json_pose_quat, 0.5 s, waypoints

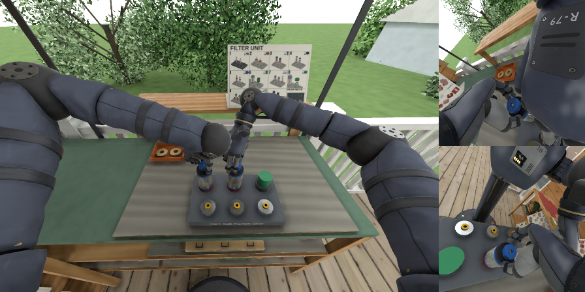R 473 -39 1019, 0 1 -100, -89 45 0, 42, tips 15 18 124, 24 75 125, 7 75 125, -10 40 66, -21 39 60. L 465 75 1018, 0 0 -100, -82 -57 0, 42, tips 15 -18 124, 24 -75 125, 6 -75 125, -10 -40 66, -21 -39 60. Base. Head 3 42. Camera 134 4 1410, 74 4 -67, 5 -100 0
{"right": {"position": [0.473, -0.039, 1.019], "rotation": [0.001, -0.523, 0.852, 0.003], "gripper": 0.042, "thumb": [0.015, 0.018, 0.124], "index": [0.024, 0.075, 0.125], "middle": [0.007, 0.075, 0.125], "ring": [-0.010, 0.040, 0.066], "little": [-0.021, 0.039, 0.060]}, "left": {"position": [0.465, 0.075, 1.018], "rotation": [0.001, -0.887, 0.462, 0.000], "gripper": 0.042, "thumb": [0.015, -0.018, 0.124], "index": [0.024, -0.075, 0.125], "middle": [0.006, -0.075, 0.125], "ring": [-0.010, -0.040, 0.066], "little": [-0.021, -0.039, 0.060]}, "base": [0.000, 0.000, 0.000], "head": [0.051, 0.732]}

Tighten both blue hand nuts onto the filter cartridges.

{"right": {"rotation": [0.004, -0.446, 0.895, 0.001], "gripper": 0.014, "thumb": [0.015, 0.032, 0.123], "index": [0.024, 0.066, 0.126], "middle": [0.006, 0.067, 0.124], "little": [-0.022, 0.040, 0.059]}, "left": {"rotation": [0.000, -0.844, 0.537, 0.001], "gripper": 0.014, "thumb": [0.015, -0.031, 0.123], "index": [0.023, -0.066, 0.125], "middle": [0.006, -0.066, 0.124], "ring": [-0.010, -0.041, 0.066]}, "base": [0.000, 0.000, -0.001]}
